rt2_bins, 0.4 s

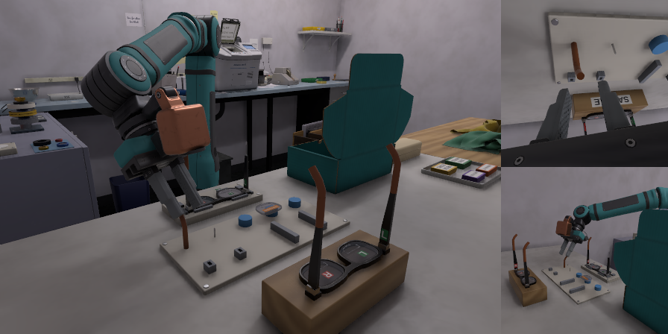R 548 -158 85, 52 32 -79, -52 86 0, 33. Camera 1012 -262 304, -86 40 -32, 43 91 0

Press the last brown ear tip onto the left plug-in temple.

0 128 127 125 128 128 130 178
